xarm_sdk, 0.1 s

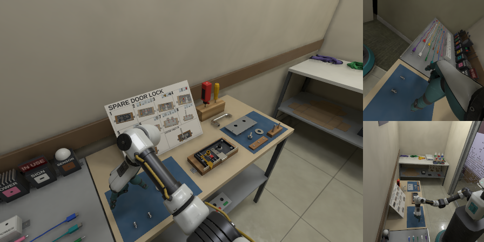R 570 -247 902, -2 -1 -100, 27 96 -2, 71, tips 15 -12 123, 15 105 124, 7 44 74, -10 40 66, -21 39 59. Base. Camera 227 -125 1452, 51 -60 -61, -77 -63 -3
arm.set_servo_cartesian([569.8, -246.9, 902.3, -179.1, -0.8, 164.6])
arm.set_gripper_position(633)
arm.move_thumb(14.9, -11.9, 123.0)
arm.move_index(15.2, 105.2, 123.8)
arm.move_middle(6.7, 43.9, 74.4)
arm.move_ring(-10.2, 40.5, 66.3)
arm.move_little(-21.2, 39.4, 59.2)
base.move(0.0, 0.0, 0.0)

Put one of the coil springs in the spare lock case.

arm.set_servo_cartesian([562.6, -241.2, 894.0, -179.2, -0.7, 148.9])
arm.set_gripper_position(423)
arm.move_thumb(14.9, 4.0, 122.3)
arm.move_index(15.2, 88.0, 121.6)
arm.move_middle(6.6, 43.4, 74.1)
arm.move_ring(-10.3, 40.5, 65.9)
arm.move_little(-21.5, 39.4, 58.5)
base.move(0.0, 0.1, 0.0)
